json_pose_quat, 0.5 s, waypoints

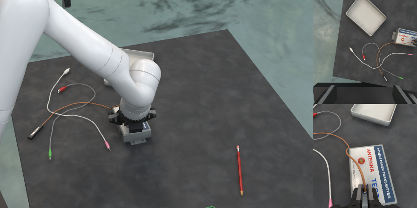R 527 -230 911, 17 48 -86, 94 -33 0, 7. L 458 39 1180, 0 0 -100, 0 -100 0, 85. Camera 37 -1129 1903, 40 63 -67, 86 -51 4
{"right": {"position": [0.527, -0.230, 0.911], "rotation": [0.150, -0.786, -0.560, -0.215], "gripper": 0.007}, "left": {"position": [0.458, 0.039, 1.180], "rotation": [0.000, 1.000, 0.000, 0.000], "gripper": 0.085}}

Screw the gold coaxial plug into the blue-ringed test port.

{"right": {"position": [0.523, -0.227, 0.910], "rotation": [0.108, -0.881, -0.395, -0.236], "gripper": 0.005}}
